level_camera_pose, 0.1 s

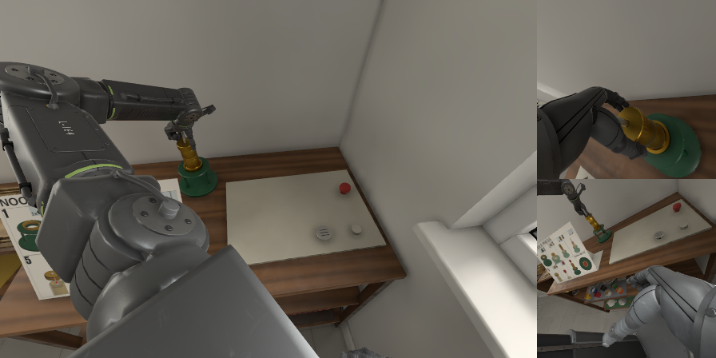R 137 486 -6, -89 42 -16, 2 39 92, 81, tips 13 -10 103, 18 89 104, 3 89 105, -11 90 102, -24 88 86. L -277 479 609, 0 100 0, 75 0 -66, 68, tips 13 1 105, 20 -79 106, 5 -79 105, -8 -34 55, -18 -33 50. Base. Head 50 47. Camera 1501, 0 73 68, 100 0 0
R534622249411542484502539592081t500500500i500500500m500500500r500500500l500500500 L431620402500600500575500434068t500500500i500500500m500500500r500500500l500500500 B500500500 E500500

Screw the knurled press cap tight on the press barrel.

R534622248411542484502538592081 L430620402500600499576500435067l500500499 E499500
